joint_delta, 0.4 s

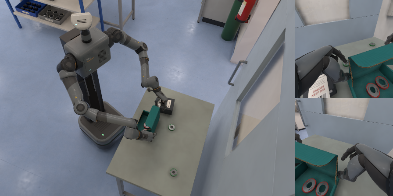R joints 55 33 -54 61 90 -40 5, 712 -61 166, -16 48 -86, 92 39 4, 23, tips 17 19 123, 26 73 125, 6 43 74, -13 40 66. L joints 19 46 -42 104 13 -47 89, 623 158 166, 22 -46 -86, -94 -34 -5, 22, tips 16 -20 123, 26 -73 124, 6 -44 74, -13 -40 66. Torso joints 830. Base. Camera 1119 -666 1712, -34 44 -83, 75 66 5

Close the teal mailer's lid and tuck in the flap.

R484515491560480503521501t500500501i500500500m500500500r500500500 L510481487501493492492501t502501501i499501500m500500500r500500500 B500500500
